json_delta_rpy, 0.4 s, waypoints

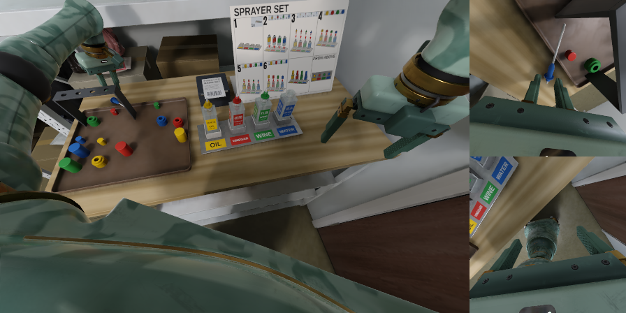R 398 -156 201, -1 0 -100, 0 -100 0, 110. L 511 629 70, -17 19 -97, -92 33 23, 28. Base. Head 18 60. Camera 154 21 456, 48 15 -87, 31 -95 0

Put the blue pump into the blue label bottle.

{"right": {"position": {"x": 0.0, "y": -0.1, "z": -0.1}}, "left": {"position": {"x": -16.2, "y": 9.8, "z": -47.7}, "rotation": {"roll": 0.1, "pitch": 0.0, "yaw": 0.5}}, "base": {"forward": 0.0, "left": 0.1, "turn_left": 0.0}}
